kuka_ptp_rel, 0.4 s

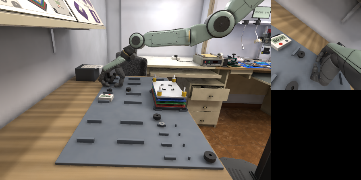R joints 4 35 48 7 -47 -12, 798 -8 6, 0 0 -100, 100 9 0, 9, tips 22 36 128, 23 76 130, 8 53 89, -13 48 80. Torso joints 709. Base. Camera 569 716 281, 14 -92 -36, -99 -16 3

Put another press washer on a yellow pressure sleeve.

PTP_REL {A1 0.01, A2 0.26, A3 -0.97, A4 0.10, A5 0.69, A6 -0.14}
GRIP(4.8)
SET_thumb({thumb_x -0.1, thumb_y 3.3, thumb_z 0.0})
SET_index({index_x -0.3, index_y -3.4, index_z -0.2})
